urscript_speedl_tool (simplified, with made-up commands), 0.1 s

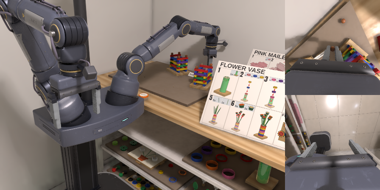R -172 337 647, 0 100 0, -71 0 -70, 110. L 422 505 1641, 0 100 0, 2 0 -100, 15. Base. Camera 1426, 0 39 92, 100 0 0

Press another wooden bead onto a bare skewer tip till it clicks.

right: speedl(in_tool([0.000, 0.000, 0.000, 0.00, 0.00, 0.00]), a=5)
right: rq_move(0)
left: speedl(in_tool([-0.110, 0.092, -0.161, 0.00, 0.00, 0.00]), a=5)
left: rq_move(255)
set_base([0.000, 0.000, 0.00])
